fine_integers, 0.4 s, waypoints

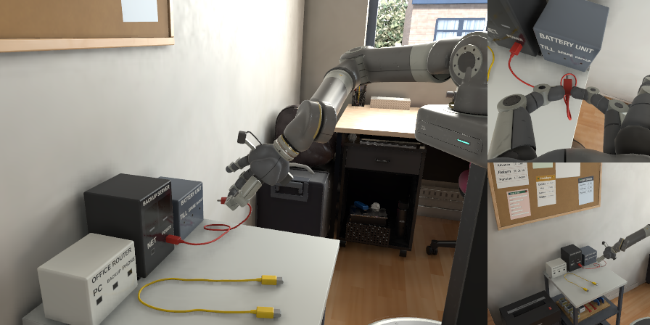R 589 -145 86, 66 -23 -72, -28 -96 5, 9, tips 0 -19 157, 30 127 155, 0 13 160, -30 124 157. Base. Camera 740 754 468, -19 -93 -30, -98 20 1
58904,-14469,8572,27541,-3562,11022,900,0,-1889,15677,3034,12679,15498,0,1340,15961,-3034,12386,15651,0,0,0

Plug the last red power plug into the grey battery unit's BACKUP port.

60873,-16996,6248,25984,-7007,10385,0,0,-104,14578,3034,12673,15504,0,-1550,13968,-3034,12551,15492,-1,0,1
